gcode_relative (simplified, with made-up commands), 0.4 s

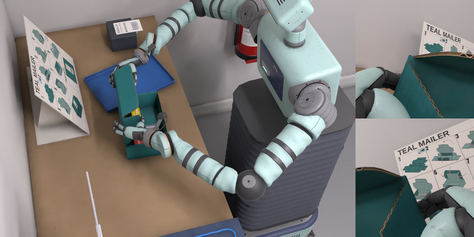R 576 -204 963, 30 88 -36, 95 -31 4, 58, tips 13 1 104, 18 72 105, 3 72 106. L 596 -28 965, -5 -92 -38, -100 5 2, 75, tips 12 3 105, 18 -85 105, 3 -85 105. Base. Camera 792 1074 2307, -20 -61 -77, -96 29 2

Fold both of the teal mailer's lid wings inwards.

T1 G91 G1 X-2.6 Y1.9 Z0.5 A0.0 B0.0 C0.0 S64.4
T1 M100 (thumb) -0.1 -6.3 -0.1
T1 M100 (index) 0.1 5.0 -0.1
T1 M100 (middle) -0.1 4.6 0.1
T2 G91 G1 X-4.6 Y0.6 Z0.8 A0.0 B0.0 C0.0 S77.5
T2 M100 (thumb) 1.0 4.5 -1.1
